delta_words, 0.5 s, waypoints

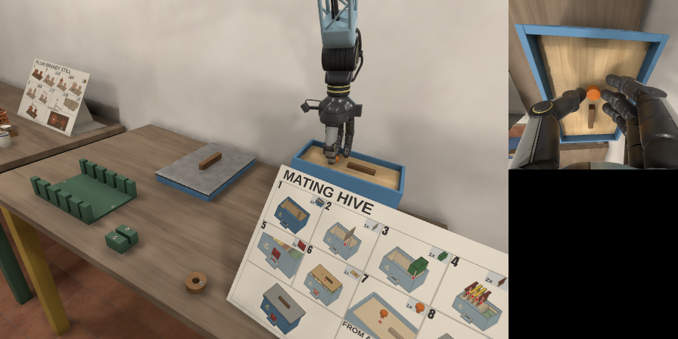R 280 327 736, 19 98 -2, 47 -7 88, 24, tips 0 -24 176, 30 29 178, 0 24 180, -30 29 178. Base. Camera 514, 6 49 87, 99 -11 0

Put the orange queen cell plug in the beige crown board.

R right 0 open 6t500497499i500505500m500504500r500505500 B500500500
